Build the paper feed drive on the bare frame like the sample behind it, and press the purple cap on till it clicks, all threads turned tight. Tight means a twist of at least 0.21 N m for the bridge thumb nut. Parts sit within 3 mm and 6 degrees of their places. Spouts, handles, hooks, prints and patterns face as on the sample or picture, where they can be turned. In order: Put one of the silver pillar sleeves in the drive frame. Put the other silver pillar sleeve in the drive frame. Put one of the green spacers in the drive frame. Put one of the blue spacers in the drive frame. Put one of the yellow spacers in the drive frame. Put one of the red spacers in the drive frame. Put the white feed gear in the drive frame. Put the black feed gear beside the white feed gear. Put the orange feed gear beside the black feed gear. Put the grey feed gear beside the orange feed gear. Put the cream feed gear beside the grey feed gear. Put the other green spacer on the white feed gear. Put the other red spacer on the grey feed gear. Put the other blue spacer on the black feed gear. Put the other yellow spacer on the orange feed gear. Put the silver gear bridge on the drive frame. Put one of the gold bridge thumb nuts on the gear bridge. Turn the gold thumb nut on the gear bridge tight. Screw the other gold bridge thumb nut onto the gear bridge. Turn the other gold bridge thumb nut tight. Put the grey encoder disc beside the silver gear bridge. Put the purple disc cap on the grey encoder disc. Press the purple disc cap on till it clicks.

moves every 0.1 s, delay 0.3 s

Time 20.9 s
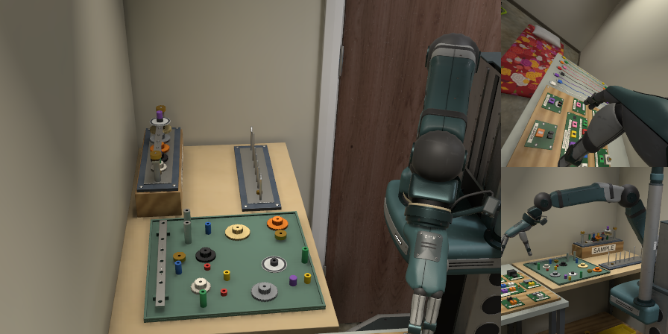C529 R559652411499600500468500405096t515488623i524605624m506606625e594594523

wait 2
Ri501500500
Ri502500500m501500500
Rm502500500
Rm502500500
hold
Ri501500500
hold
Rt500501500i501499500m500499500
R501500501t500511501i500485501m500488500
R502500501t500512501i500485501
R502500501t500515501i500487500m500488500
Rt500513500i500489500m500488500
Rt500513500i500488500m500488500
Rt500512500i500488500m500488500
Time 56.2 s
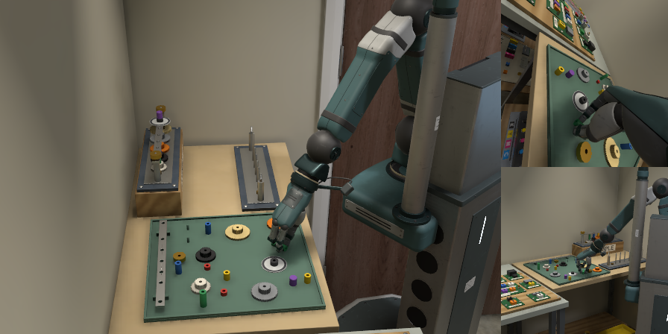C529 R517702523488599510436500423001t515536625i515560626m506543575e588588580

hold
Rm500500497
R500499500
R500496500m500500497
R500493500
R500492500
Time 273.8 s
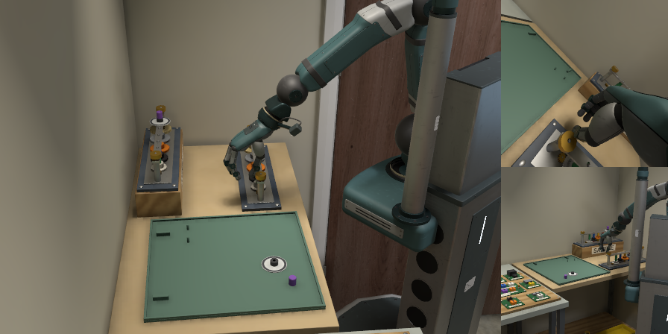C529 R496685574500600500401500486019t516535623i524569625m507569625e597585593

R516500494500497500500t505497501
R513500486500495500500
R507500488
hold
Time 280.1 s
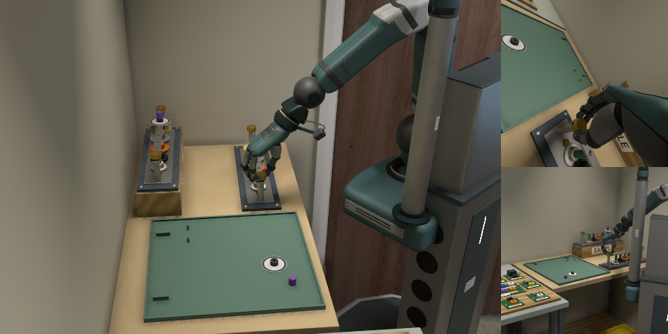C529 R505686572494599514408500461018t512530624i524562625m507564625e605585594

R499499503491514497500
R498499504482528496500
R499500505477534497500t509526490i497489496
R500500506475535499500
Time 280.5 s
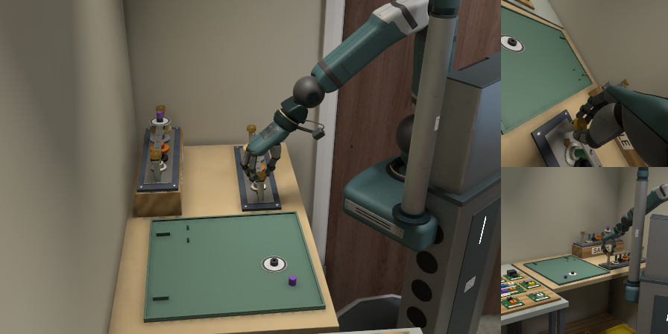C529 R505686572495599513407500463017t512530624i524562625m505564625e605585594

R501501506473535502500
R502501506474532505500
R502501505483520504500
R501501503493508501500t513526490i498487495
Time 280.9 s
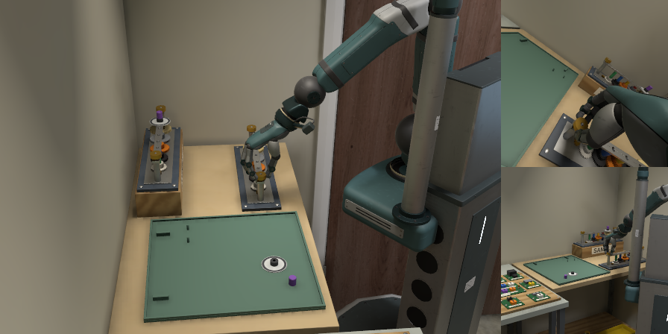C529 R505686572498599483400499507017t511531624i524562625m505563625e607585594

hold
Rt515525490m500484493
Rt512519494i498490497m500488496
Rt504507499i499497499m500496499
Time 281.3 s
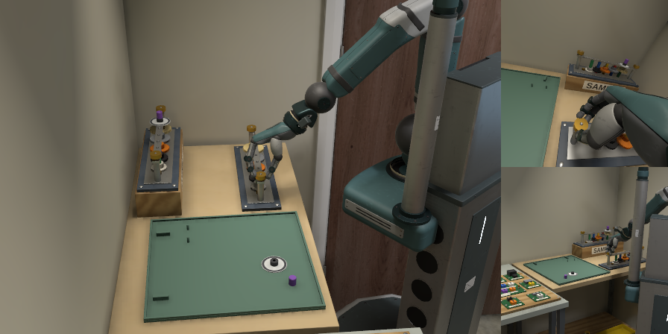C529 R505685573485591461407500536017t509531623i524563625m506565625e610585595

Rt499499500i499501500m499501500
Rt499497500i499503500m499503500
Rt500495500i500505500m499505500
Rt504494501i500505500m500506500
Rt505495501m500502500
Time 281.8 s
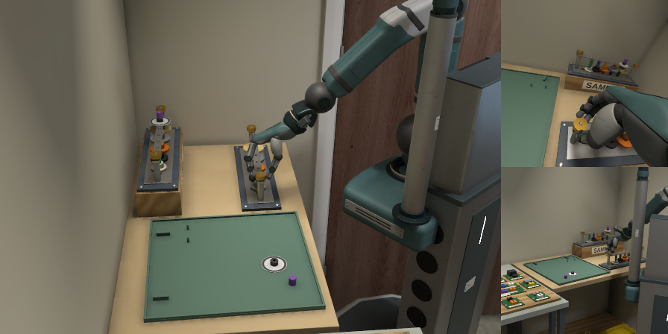C529 R505685573485591461407500537020t508530624i525564625m506566626e610585595

R500500500t505498501m501500500
R500500500502498500500t503500500i499500500
R499499498510488498500
R498499497519477495500t501500500
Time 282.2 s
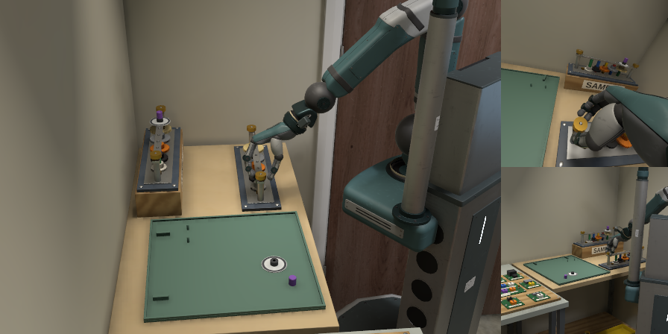C529 R505686573485591461407500537031t512524624i524570625m506571626e610585595

R498499496523472495500t501500500
R499499496523470498500
R500499496522469501500
R501500496521470503500
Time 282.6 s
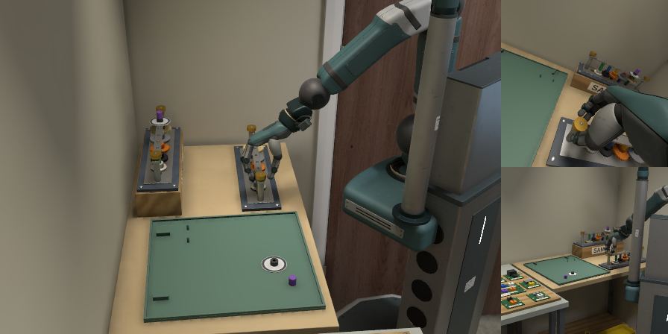C529 R505686573496597477401500516030t514524624i523569625m507570626e608585594

R501500496520470506500
R502501496520470508500
R504501496520469511500
R504501497519471513500t500505500i500495500m500494500
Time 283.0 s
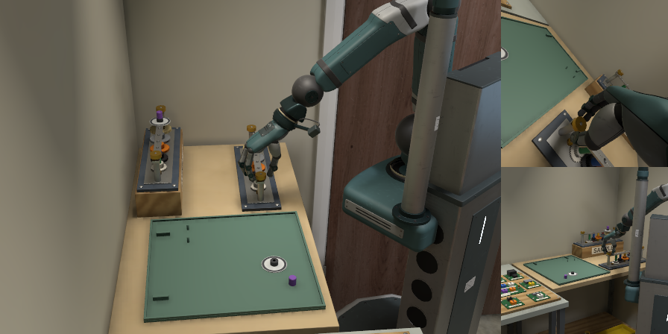C529 R505686573497600508404500471030t515524624i523569625m507570626e605585594

R503501498512482509500
Ri500495500m500494500
Rt500504500i500499500m500499500
R501500500500500500500t501505499i500497499m500497499
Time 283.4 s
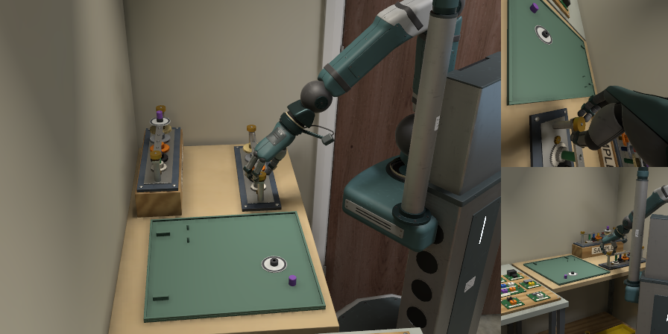C529 R505686573473592530425500434026t515526624i523567626m507567626e608585595

Rt502516495i499492497m499492496
R500500500t503524491i498487496m499487494
Rt503526490i498486496m499486494
R500499500499502499500i498486496
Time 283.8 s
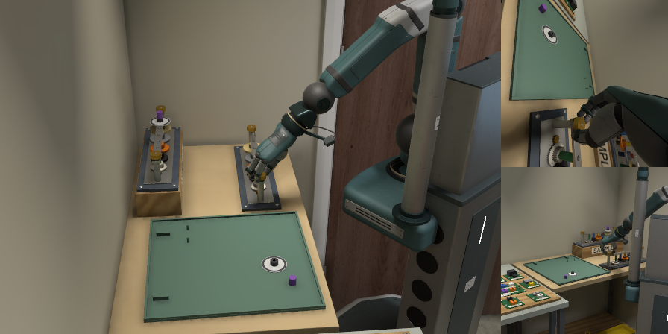C529 R505686572472591531426500433021t515529625i524566626m507565626e608585595

R499499500493510495500
R497499501487518491500
R497498502485523490500
R498498502485523491500
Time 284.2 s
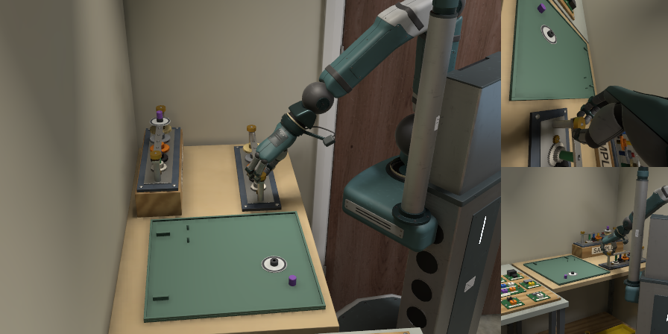C529 R505686572474592530424500435018t514530624i523564625m506563625e608585595

R498499502491515495500
R499499502497506498500t510526490
hold
hold
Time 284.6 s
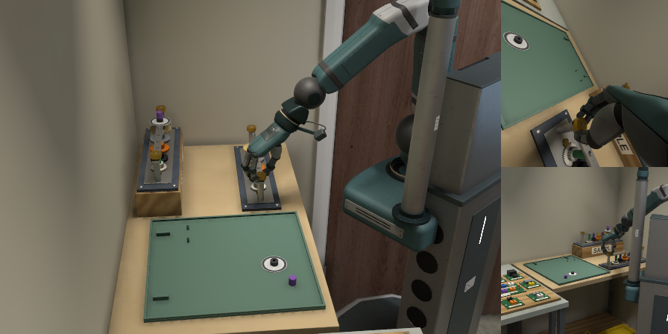C529 R505686572493599515408500460017t509530624i523562625m506563625e606585594

R499499503490515497500
R499499504481529495500t512526490
R500499505476535496500
R501500506475536499500t515526490
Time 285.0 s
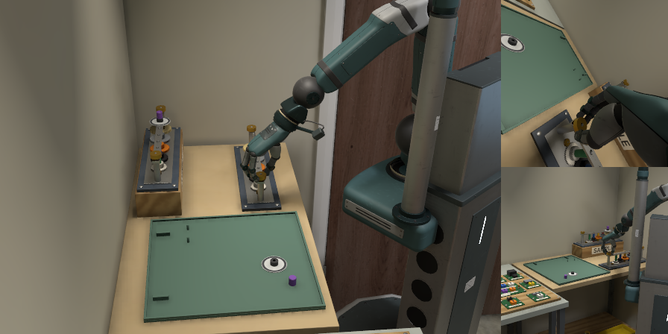C529 R505686572495599512407500464017t509530624i524562625m506563625e605585594

R502501506473536502500t517526490
R503501506474533505500
R502501504483521504500t520525491m499485494
hold
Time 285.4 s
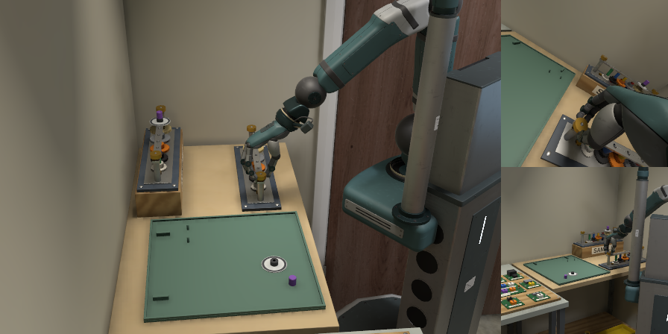C529 R505686573496598479401499513016t505532623i524562625m506565625e606585594

R500500503498503500500
hold
hold
Rt509519494i498490497m500488496
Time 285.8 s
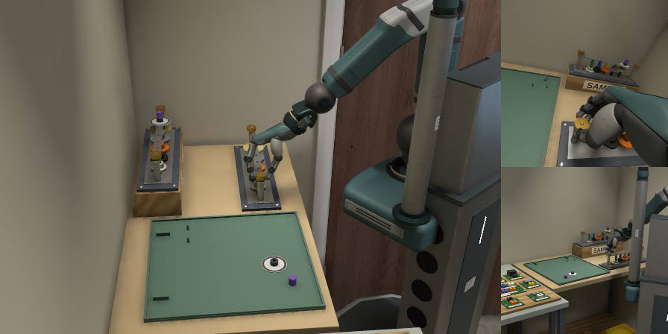C529 R505686573485591462407500536018t513531623i524563625m505566625e609585595

Rt503507499i499497499m500496499
Rt500499500i500501500m500501500
Rt500497500i500504500m500503500
Rt500496500i500505500m500505500
R500500501500500500500
Rm500501500
Rt501498500i499501500
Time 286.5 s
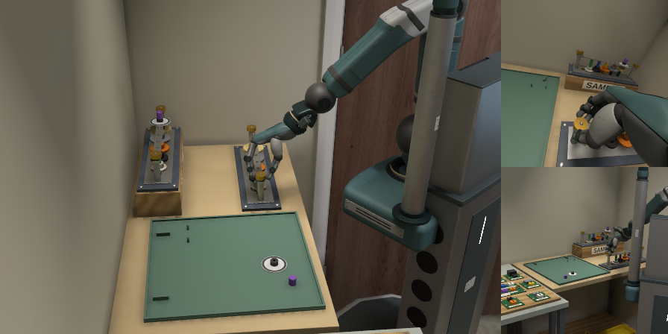C529 R505686573485591461407500537022t513529624i525565626m505567625e610585595

R500500500502498500500t502498500
R498499498513485497500m501499500
R497499496524471495500
R498499495528464496500
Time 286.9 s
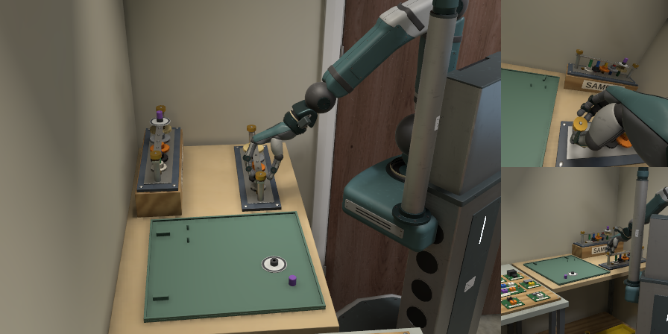C529 R505686573485591461407500537028t513526624i525569626m506570625e610585595

R499499495525465499500
R500499497516478500500
R500500499506492500500
hold
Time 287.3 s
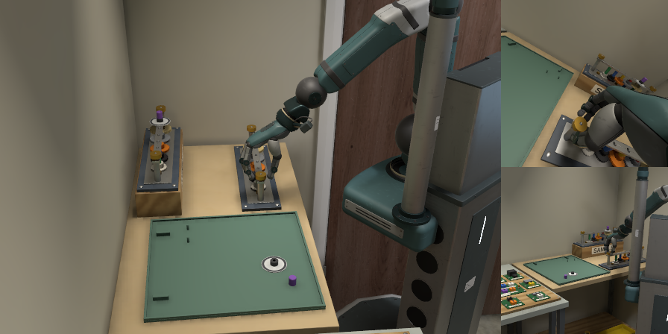C529 R505686573499599486400499503030t515524624i524569626m506569625e606585594

hold
hold
R501492497500499500500
R501485492500498500500i500498500
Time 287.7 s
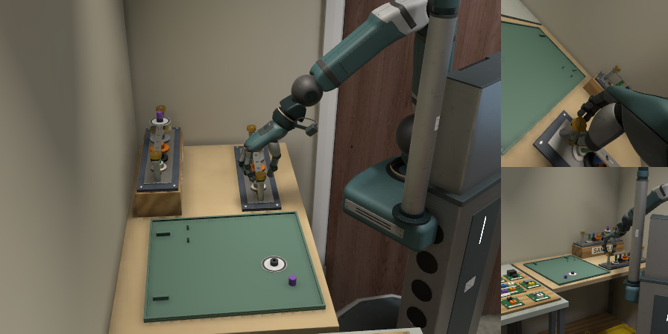C529 R505686573500600500401500483030t515524624i524569626m506569625e605585594

R502488481500495500500t501504499i500496499m500498499
R503495468500491500500t500502501i500498500m500498500
R505503456500488500500t501503500i500498500
R506507448499487500500t501505499i499497499m500497499
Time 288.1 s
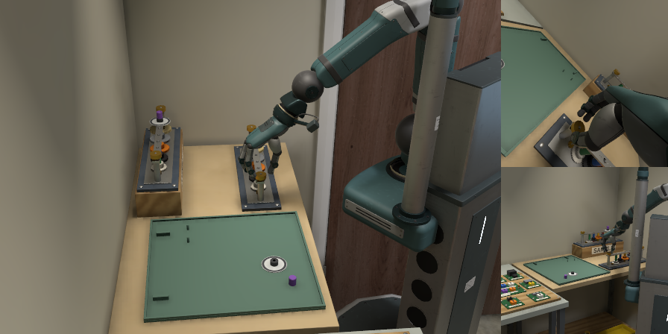C529 R505682571500600500402500481029t515524624i524568626m506569625e607585594

R506509444499486500500t500499500i500501500m499500500
R507510443499486500500t500499500m500501500
R508510442499487500500
R508509442499487500500
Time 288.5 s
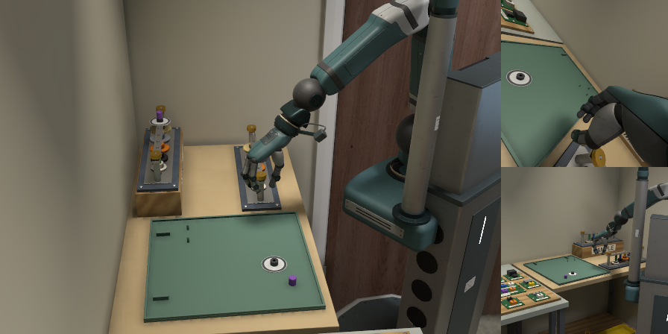C529 R506683552500600500407500464021t516529624i524565625m506566625e603585593

R507509442499488500500
R507510444499489500500
R507514451499490500500
R507518461499492500500
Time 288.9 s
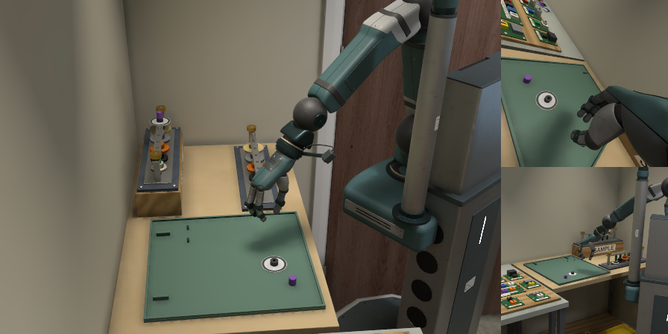C529 R509687529500600501416500446025t515527624i524567625m506568625e595586588

R505519476
R502517489
R502511496
hold
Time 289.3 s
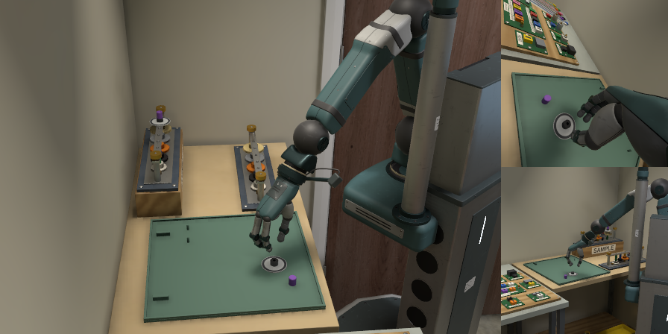C529 R511693511500600501423500436025t515527624i524567625m506568625e586588578

hold
hold
R500505500500499500500
R500511499
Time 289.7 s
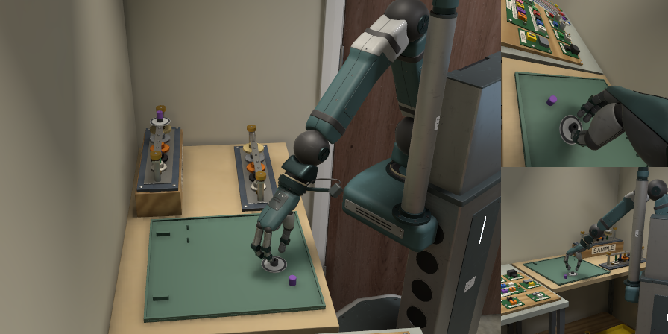C529 R511697509500600500423500436025t515527624i524567625m506568625e583590575

R499512499
R500510500500500500500
R500506501
hold
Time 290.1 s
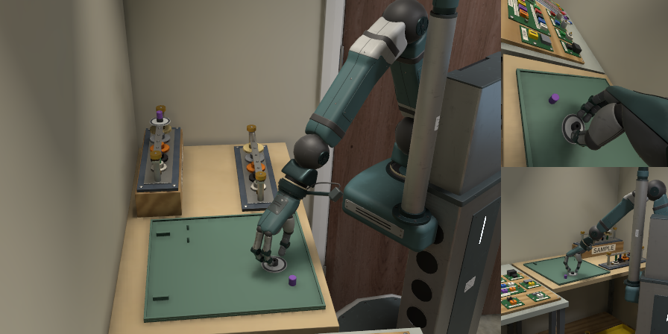C529 R511700509500600500424500435025t515527624i524567625m506568625e582590574

hold
Rt500504500i500495500m500495500
hold
Ri500494500
Rt500503501i500494500m500495500
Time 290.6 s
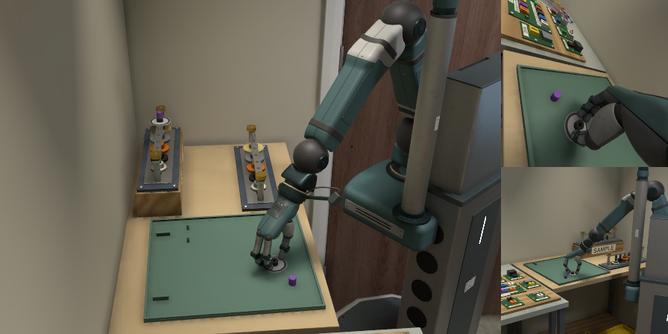C529 R511702509500600500424500435025t515527624i524567625m506568625e581591573

Ri500494500m500495500
Rt500503500i500494500m500495500
Rt500499500i500494500m500495500
Rt500502499i499498499m500499500
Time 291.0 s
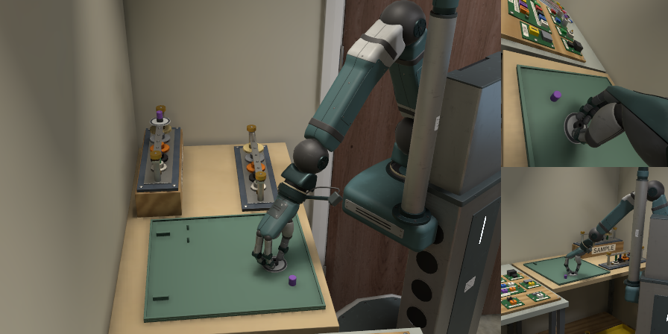C529 R511702509500600500424500435015t515531624i524560626m506561625e581591573

Rt500507498i499497498m500499499
Rt501512497i499497498m500498498
Rt501513497i499496499m500496498
Ri499495498
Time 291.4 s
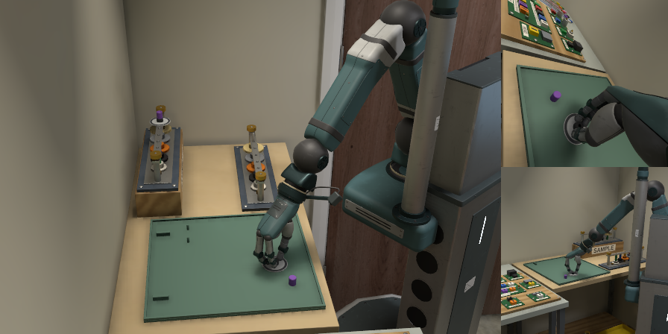C529 R511702509500600500424500435011t515530625i524556626m506558626e581591573

hold
Ri499494498
hold
R500498500
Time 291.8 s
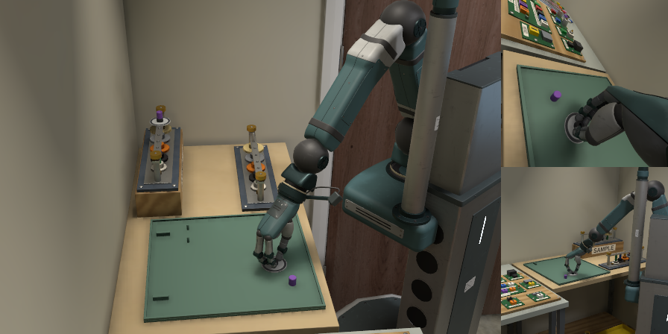C529 R511702509500600500424500435009t515533624i524557625m507558625e581591573

R500491500
R500481501
R500469506500501500500
R499462514500503500500
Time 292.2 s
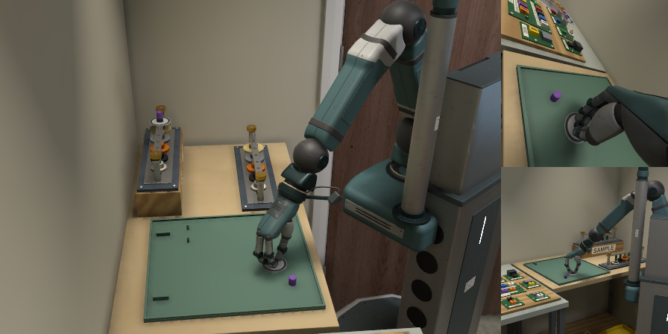C529 R511702509500600500424500435009t515534624i525557626m507559625e581591573

R497467529500506500500
R496477543500508500500
R494486551500510500500
R494490555500512500500
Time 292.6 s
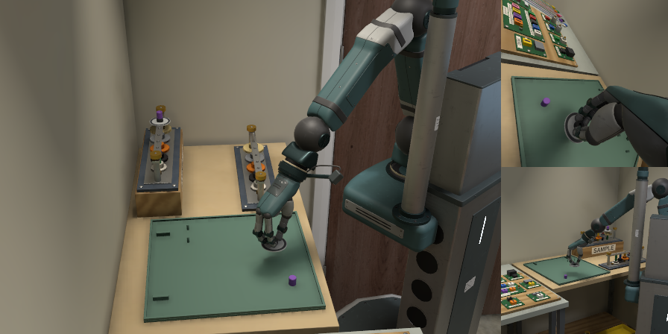C529 R511688513500600500422500438009t515534624i525557626m507559625e587588579

R493493557501513500500
R493494559501513500500t502510497i498494498m499495498
R493494559501514499500
R493493559501514499500
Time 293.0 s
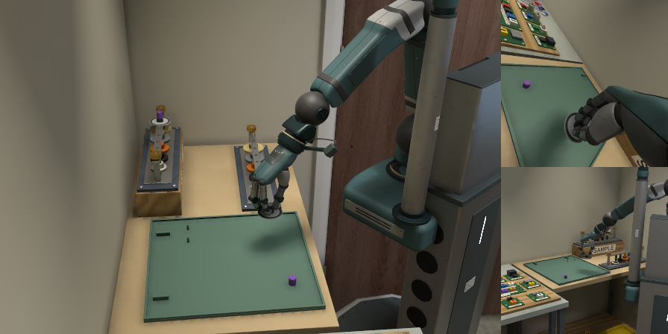C529 R509682534500600499413499451009t515534624i525557626m507559625e597585589

R493493559501515500500
R493493560501515500500
R493493560501515500500
R493493560501516500500
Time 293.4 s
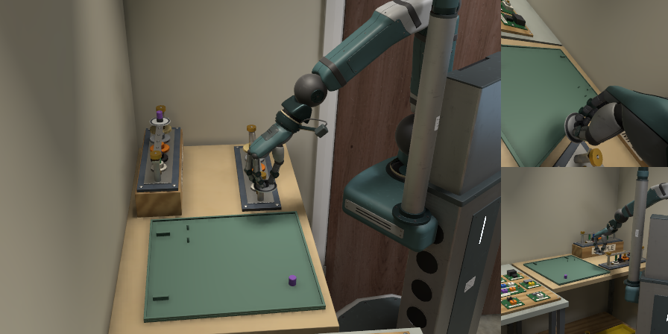C529 R507679558500600500405500470009t515534624i524557626m506558625e606585594

R494493560501516500500
R494493560501516500500
R494493561501516500500
R494493561501516500500
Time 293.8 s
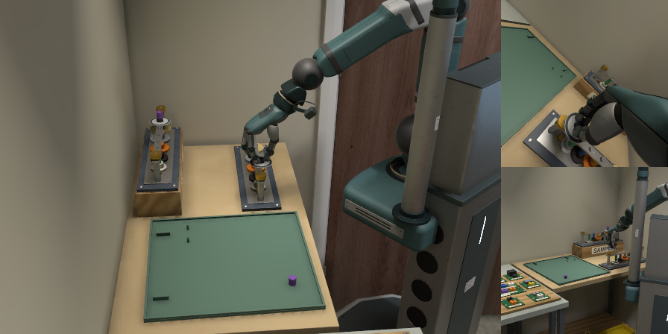C529 R504676581500600499400500492009t515534624i524557626m506558625e611585595

R494493560501515500500
R494494558501514500500
R496500550501512500500
R497507540501509501500
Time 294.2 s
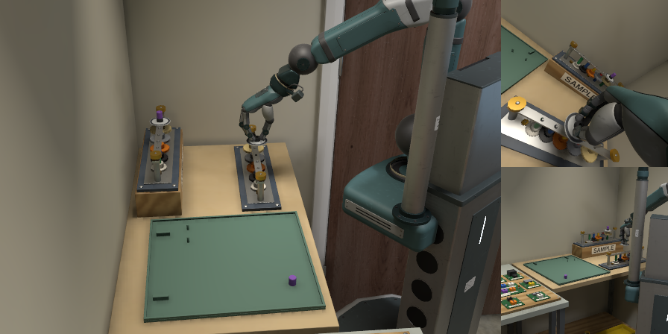C529 R502673605500600499401500515009t515534624i524557626m506558625e611585593

R498513526501505500500
R500515513501502500500
R501511505
hold
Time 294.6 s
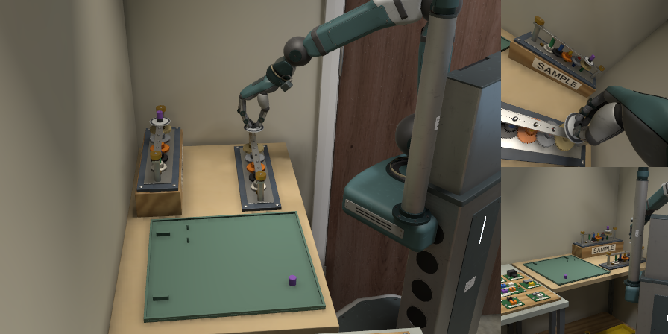C529 R500674622500600500405500530009t515534624i524557626m506558625e606585594

hold
R500500501
hold
R500502501
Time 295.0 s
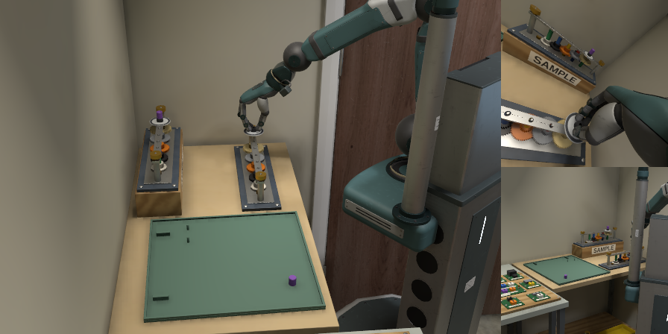C529 R500678624500600500405500531009t515534624i524557626m506558625e604585595

R499503500
R499504500
R500504500
R500504500
R500503500
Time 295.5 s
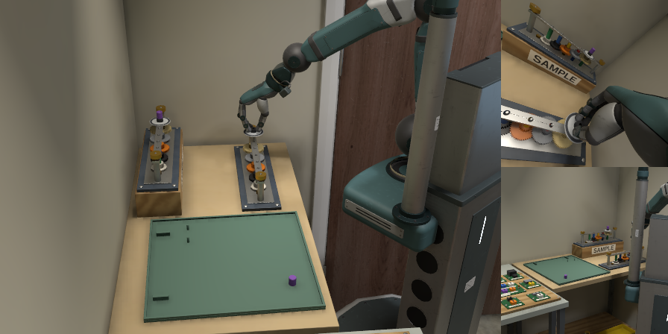C529 R500679625500600500405500531009t515534624i524557626m506558625e603585595

R500502500
hold
hold
R500506500
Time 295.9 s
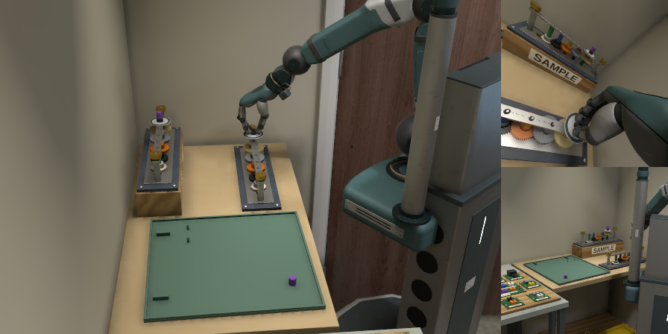C529 R500680625500600500405500531009t515534624i524557626m506558625e602585595

R500511500
R500513501
R501511500t501507498i499495498m500497498
R500507500t500502499i500498499m500499499
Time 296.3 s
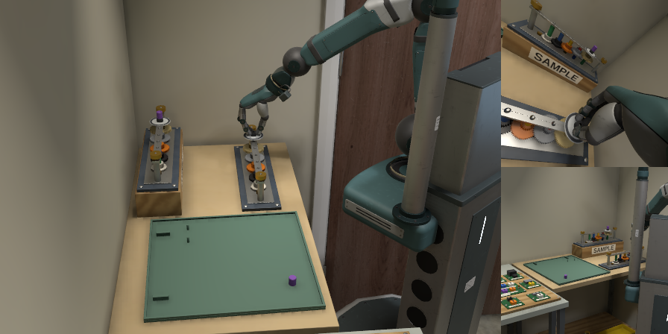C529 R500682625500600500405500531009t515534624i524557626m506558625e601585595

Rt500499500i500501500m500501500
Rt500497500i500504500m500504500
Rt500496500i500506500m500505500
Rt500493500i500510500m500508500
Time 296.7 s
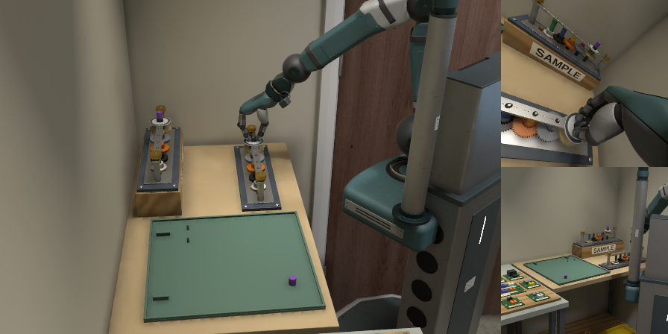C529 R500686625500600500405500531010t515532624i524557625m506558625e599585596

Rt500493500
Rt500494500m500503501
Ri499502500
hold
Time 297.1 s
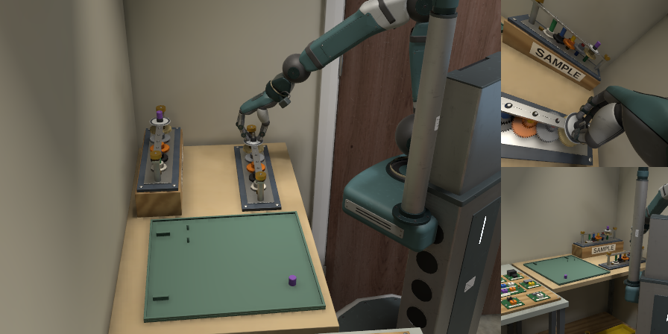C529 R500686625500600500405500531021t515528624i524564625m506565625e599585596

Rt500501500
Rt501506499i500498499m500498499
Rt501510498i500496499m500496498
R500499500t501512498i500495499m500495498
R500491500
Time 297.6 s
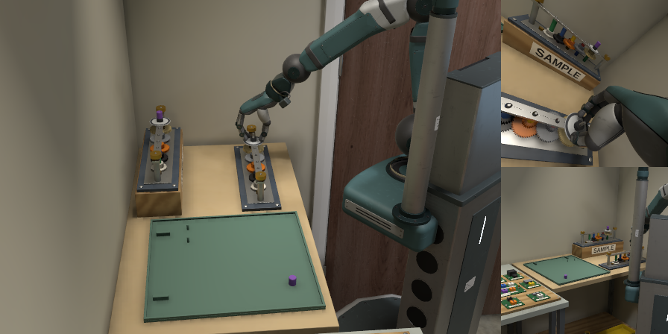C529 R500686625500600500405500531028t515524624i523568625m506566626e599585596

R500481500
R501473496t499493502i501503501m500505502
R502473490500498500500t499491502
R502482486500497500500t499492502
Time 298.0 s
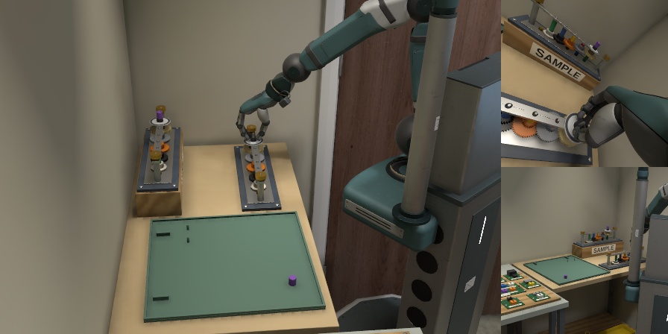C529 R500684625500600500405500531014t516534623i523563624m506562624e600585596

R501494491
hold
hold
R501495496500499500500
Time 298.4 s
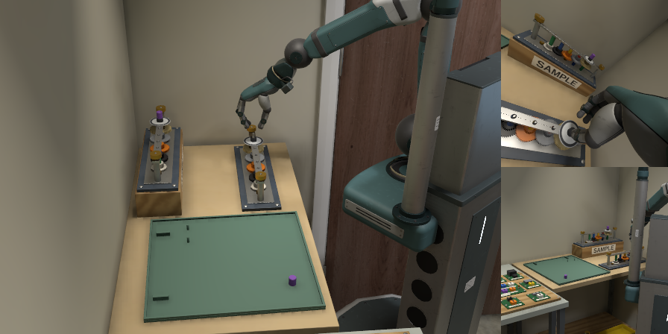C529 R501675622500600500404499529021t515529624i524565625m506566625e606585594

R502491489500497500500
R504494475500494500500
R506502462500490500500
R507507452500488500500
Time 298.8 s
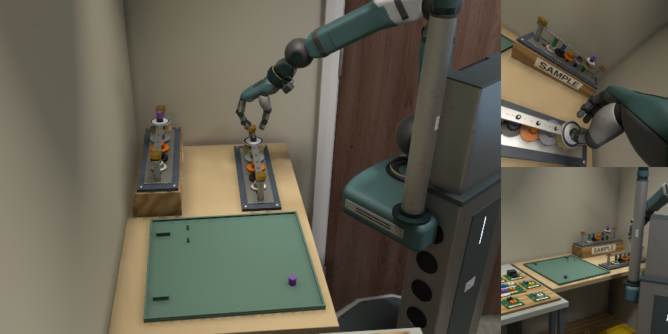C529 R501674620500600500404500527024t515527625i524566625m506566626e607585594

R508508446500486500500
R509508442499485500500
R509508441499484500500
R509508440499484500500
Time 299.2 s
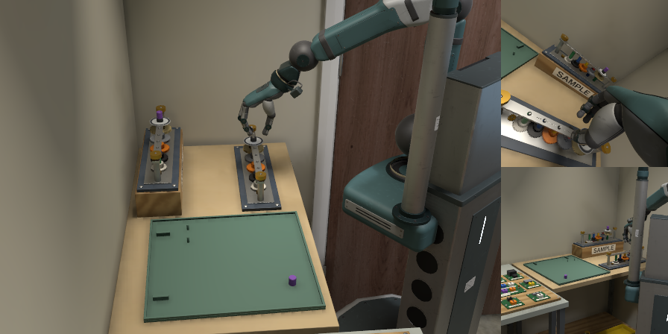C529 R503673606500600501401500515024t515527625i524566625m506566626e612585593

R509508440499483500500
R509508440499483500500
R510508440499484499500
R510508439499484499500
